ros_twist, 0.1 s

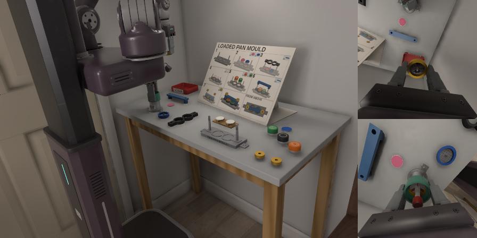R 298 134 68, 0 0 -100, -77 -64 0, 57. L 488 227 240, 1 0 -100, -9 100 0, 49. Base. Camera -385 -835 449, 59 70 -40, 73 -68 -10

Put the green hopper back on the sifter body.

right_twist: {linear: {x: 0.000, y: 0.000, z: 0.000}, angular: {x: 0.01, y: 0.02, z: -1.96}}
right_gripper: {position: 0.047}
left_twist: {linear: {x: 0.000, y: 0.000, z: 0.000}, angular: {x: 0.00, y: 0.00, z: 0.00}}
left_gripper: {position: 0.045}
cmd_vel: {linear: {x: 0.000, y: 0.000}, angular: {z: 0.00}}
